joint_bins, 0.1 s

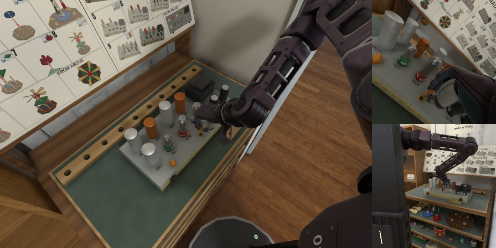R joints 46 87 -103 136 -8 -66 113, 307 -347 104, 9 -4 -100, 91 -39 10, 7, tips 13 28 104, 20 47 105, 5 48 105, -8 35 48, -18 34 44. Torso joints 781. Base. Camera 255 -15 614, 17 -54 -83, -96 -29 -1

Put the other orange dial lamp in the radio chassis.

126 125 127 125 125 128 130 0 128 128 128 128 128 128 128 128 128 128 128 128 128 128 128 128 128 128 128
